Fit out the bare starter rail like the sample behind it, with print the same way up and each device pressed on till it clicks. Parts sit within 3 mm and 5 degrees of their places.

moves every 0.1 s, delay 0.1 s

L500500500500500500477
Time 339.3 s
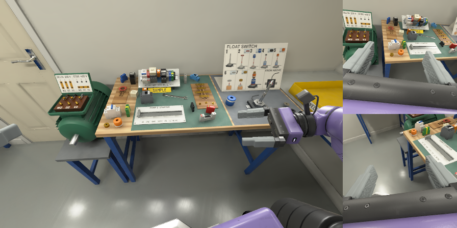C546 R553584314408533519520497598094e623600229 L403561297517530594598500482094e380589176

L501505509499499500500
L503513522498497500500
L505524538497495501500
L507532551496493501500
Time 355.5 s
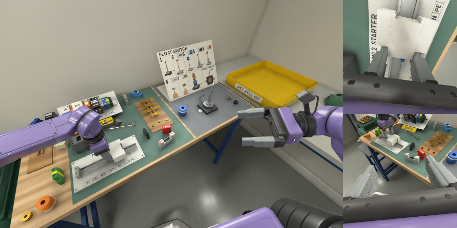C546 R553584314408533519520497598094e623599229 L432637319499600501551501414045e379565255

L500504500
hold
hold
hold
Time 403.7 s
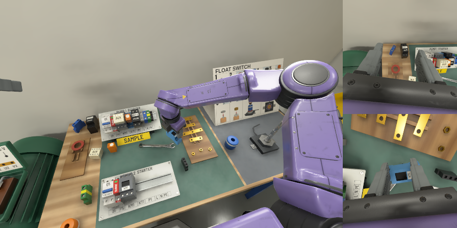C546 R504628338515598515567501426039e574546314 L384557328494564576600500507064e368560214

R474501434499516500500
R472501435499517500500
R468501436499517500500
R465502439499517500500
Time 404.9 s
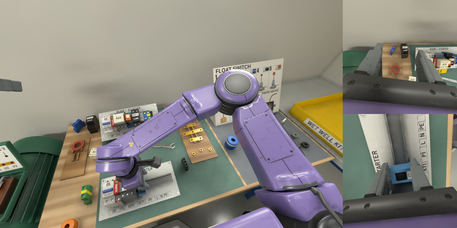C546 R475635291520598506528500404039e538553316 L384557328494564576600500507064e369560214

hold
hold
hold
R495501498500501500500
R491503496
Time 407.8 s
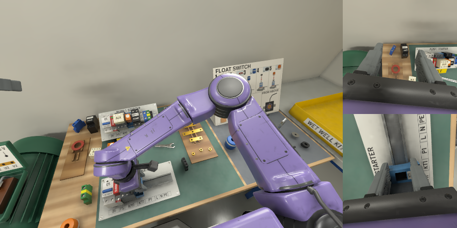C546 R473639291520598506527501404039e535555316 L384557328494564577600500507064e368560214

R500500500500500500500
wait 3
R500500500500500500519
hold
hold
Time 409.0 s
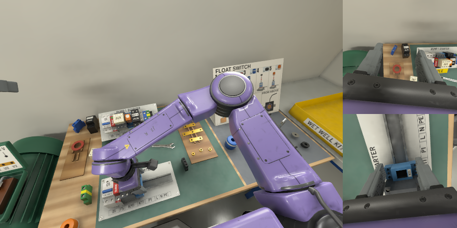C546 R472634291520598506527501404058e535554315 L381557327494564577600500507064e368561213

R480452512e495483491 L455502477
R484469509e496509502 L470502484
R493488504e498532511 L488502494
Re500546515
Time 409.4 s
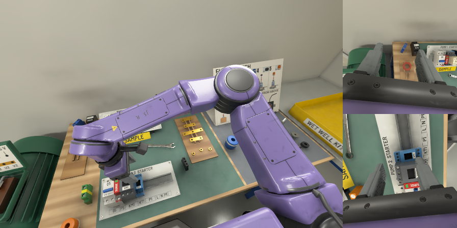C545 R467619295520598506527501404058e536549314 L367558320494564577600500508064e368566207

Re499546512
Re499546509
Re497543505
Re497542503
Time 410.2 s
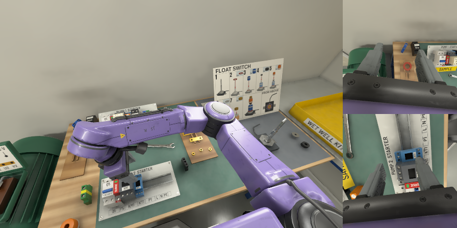C546 R467619294520598506527500404056e534580318 L367558320494564576600500508064e368566206

R468474524503484492500e468455486 L470500485
R462476530505477489500e462448479 L476501488
R463484531506473488500
R467491532508470489500
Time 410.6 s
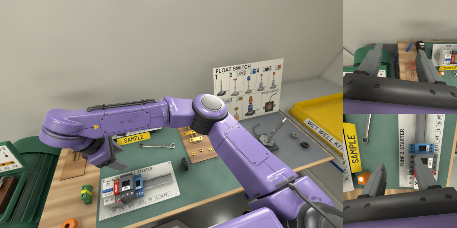C546 R456612303528595515546500411054e524569314 L359558316494564576600500508064e368569204

R470495532509469489500
R471497530511469490500
R472498528512469491500
R473498526513469492500
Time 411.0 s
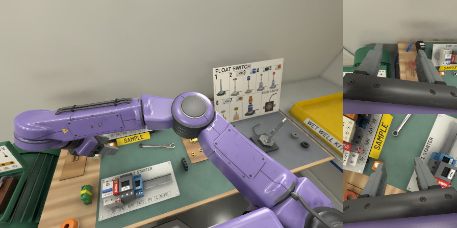C546 R444610314532588537576499435054e511560303 L359558316493564576600500508064e368569204

R476498525513468493500
R479498523514468495500e501506503
R482498521515468496500e508507510
R483498519515468497500
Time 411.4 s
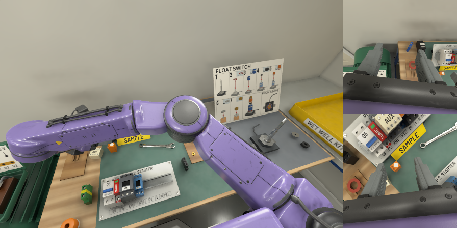C546 R436609323519577561595500470054e508560300 L359558316494564576600500508064e368569204

R485500517515468498500
R487504515515469500500
R492514511514471502500
R501530505511478502500
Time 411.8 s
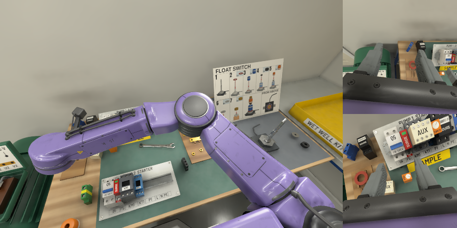C546 R430610330489561578599499515054e516563308 L359558316494564576600500508064e368569204

R507543501507485502500
R509545498
R507536498
R504520498
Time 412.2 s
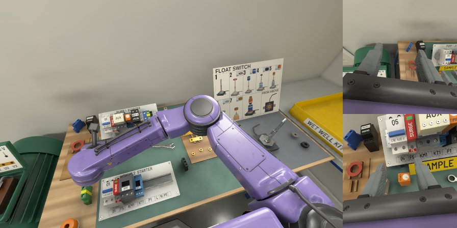C546 R432624330477556580596500528054e520569312 L359558316494564576600500508064e368569204

hold
R501501499
hold
hold
hold
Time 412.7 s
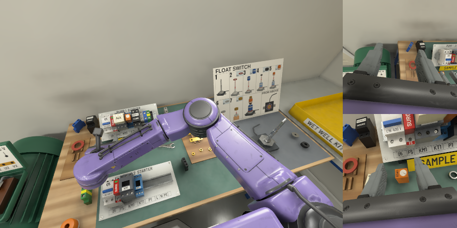C546 R433628329477556580596500527054e521571312 L359558316494564576600500508064e368569204

hold
R499500500
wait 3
R500506503500501500500
R499513507501503500500
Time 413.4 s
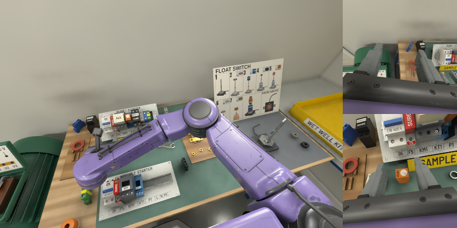C546 R432628329477556580596500527054e520572312 L359558316494564576600500508064e368569204

R499518506
R499519503
R500520500
R501518500
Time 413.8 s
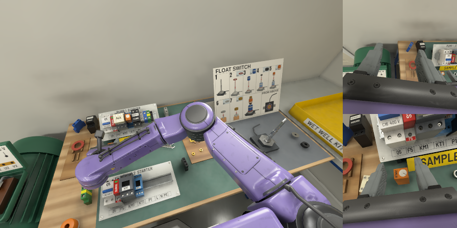C546 R432633331480556581597500525054e519575311 L359558316494564576600500508064e368569204

R501514500
R500508500500500500460
R500503500500500500460
R500500500500500500463
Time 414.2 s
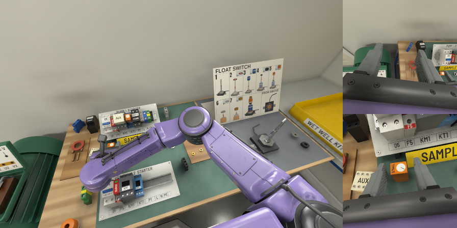C546 R432639331480555581597500525037e518578311 L359558316494564576600500508064e368569204

hold
R501498500
R501484499
R502467498
R506449495500498500500
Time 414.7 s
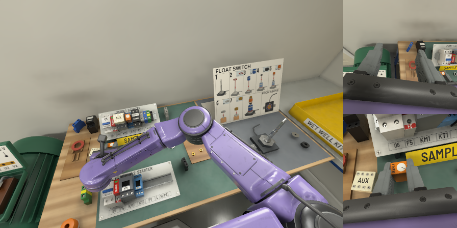C546 R432637331480555581597500525027e518577311 L359558316494564576600500508064e368569204

R511442490500494500500
R516450483500485500500
R520464478500475500500 L501499500
R522481475500469500500
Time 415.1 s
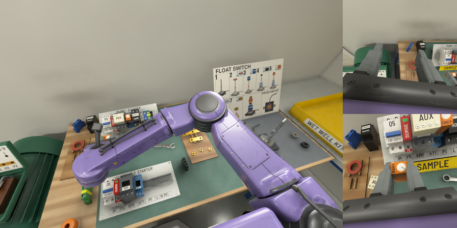C546 R435618328473556579594500533027e526566314 L359558316494564576600500508064e368569204

R522491474500466500500
R522498472500465500500
R522500471500465499500
R524501470499465499500
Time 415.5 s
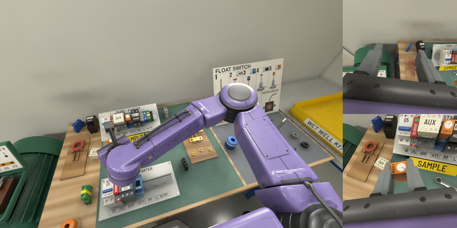C546 R443613318444555561573499568027e548566321 L359558316494564576600500508064e368569204

R525501469499465500500
R527502468499464500500
R528503467500464500500
R529506466499464500500
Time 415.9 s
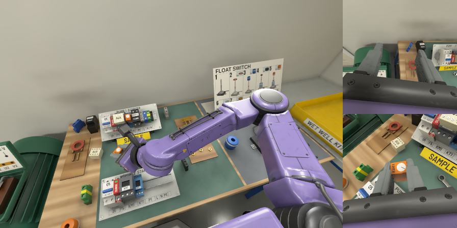C546 R452613307423556531537499593027e571571321 L359558316494564576600500508064e368569204

R529509466499465500500
R527513469499468500500e532485485
R525515472499471500500e522485488
R519519479499478500500e512496493
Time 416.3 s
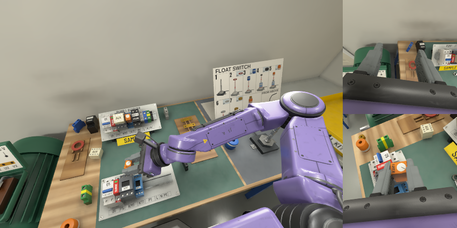C546 R463616295418557496494499600027e588568316 L359558316494564576600500508064e368569204

R511523487499486501500e503508498
R504523493500493500500e498514502
R501515497500497500500e498507503
Re498503501
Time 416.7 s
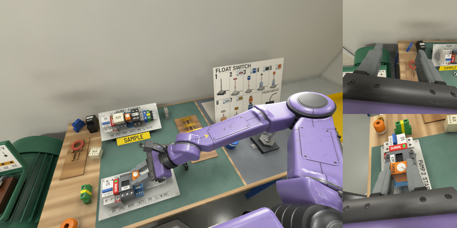C546 R468623289420556478473500596027e591568314 L359557316494564576600500508064e368569204

hold
R501500499
hold
R499500500
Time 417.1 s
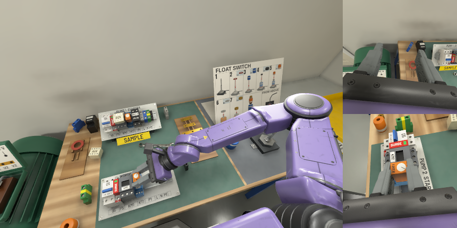C546 R468625289420556477472500596027e591569314 L359557316494564576600500508064e368569205

R496502500
R495503500499500501500
R496503500
R499504500
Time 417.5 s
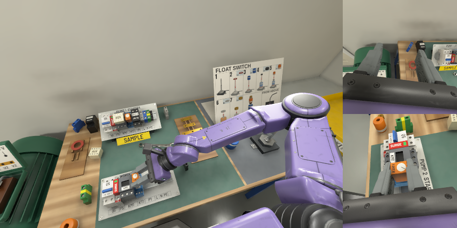C546 R467625289420556477472500596027e590569315 L359557316494564576600500508064e368569204

R500505500
R501505500
hold
hold
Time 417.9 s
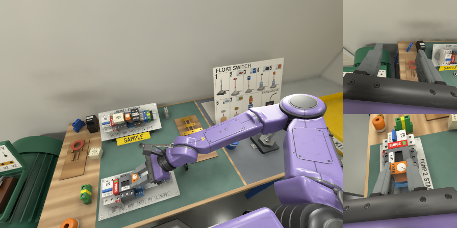C546 R466627289420555477472500596027e589570315 L359557316494564576600500508064e368569204

R500501500500500499500
hold
hold
R500504500
R500507499
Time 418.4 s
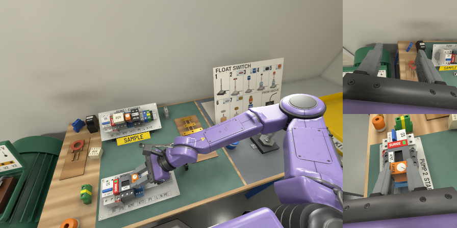C546 R466627289420556477472500596027e589570315 L359557316494564576600500508064e368569204

R500510499
R500512500
R500512500
hold
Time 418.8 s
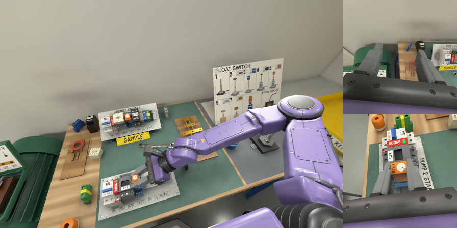C546 R466628289419555477472499596027e589571316 L359557316494564576600500508064e368569205

hold
hold
R500504500
R500500500
R501498500
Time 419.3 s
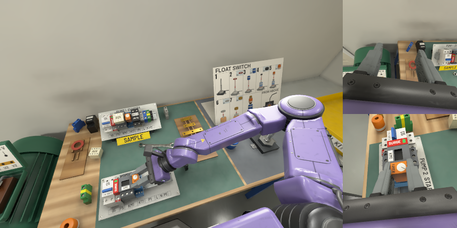C546 R467628289420555477473500596027e589571316 L359557316494564576600500508064e368569205

R501496500
hold
hold
hold
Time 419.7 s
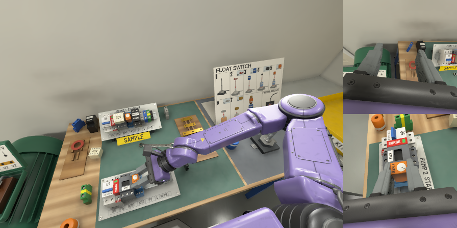C546 R467628289420556477472501596027e589571315 L359557316494564576600500508064e368569204

hold
R501500499
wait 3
R500500500
hold
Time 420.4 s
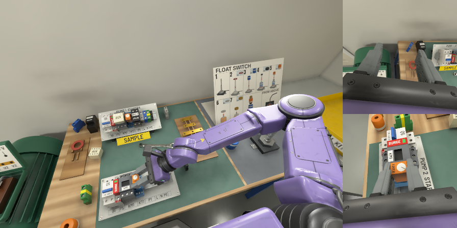C546 R467628289420556477472500596027e589571315 L359557316494564576600500508064e368569204

hold
hold
R500500500500500500519
hold
hold
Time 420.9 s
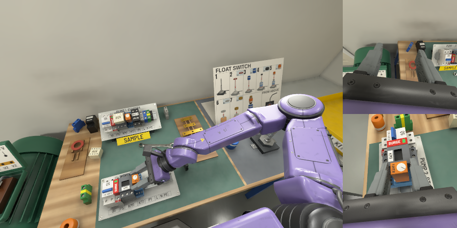C546 R466628289420556477472500596046e589571316 L359557316494564576600500508064e368569204

hold
R500496500 L502502502499501500507
R500481500 L508511509496507500500
R503467504500502500500 L515523518493513500500
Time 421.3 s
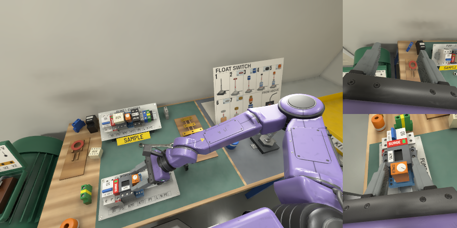C546 R466627289420556477473500596046e589571316 L359558316494565576600500507071e368569205

R512463518500509499500 L521534526490520500500
R522469534500516498500 L525541531489523501500
R531478548500523498500 L527544533488525502500
R536486555500526498500 L528545533488525503500
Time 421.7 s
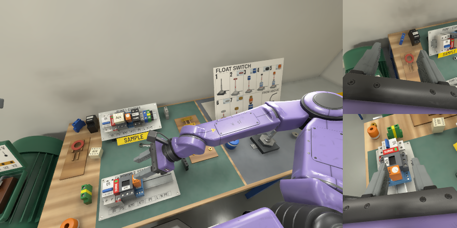C546 R472615297419557488486500599046e596565311 L367570326512574566598500482071e368564212

R538491557500528498500 L527544533488526504500
R539493558500528498500 L526544532489526505500
R539493558500528498500 L525544532489526506500
R540493558499528498500 L525544532490525507500
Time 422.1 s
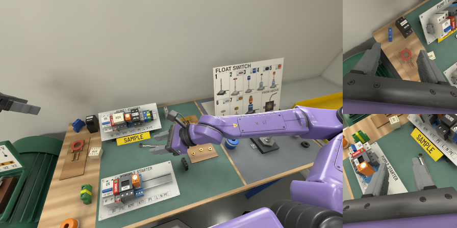C546 R485611318421559516520500598046e610566299 L377587338527584547587500451071e370557228

R541493558499529498500 L524544533490525508500
R542493558499529498500 L524544532491525509500
R542493557499529497500 L523544532492526510500
R542493557499528497500 L522543532493526511500
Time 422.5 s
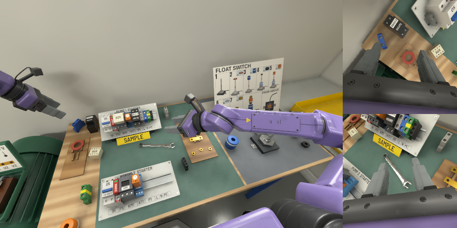C546 R500608339433561542554501584046e617568291 L386603350530592526567499425071e378556250

R543492557499528498500 L521543533494525511500
R543492556499528498500 L519542531495523511500
R541493552499527498500 L516538524496518509500
R534493544499523498500 L510531516498512507500
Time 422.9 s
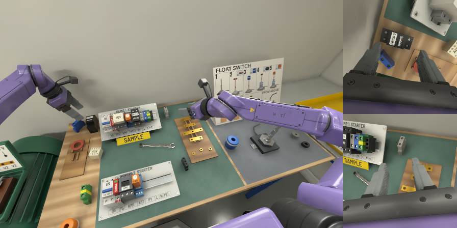C546 R518605361455564563582501557046e618567290 L394621362522597508538499407071e400565276

R521495527500515499500 L504518508499506503500
R509497511
L499501500
L500499500501500501500
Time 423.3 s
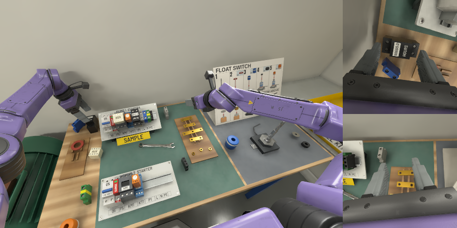C546 R523604368464564568589501546046e617566291 L395626365520598506533499405071e406569280

hold
hold
hold
L501508499500500499500
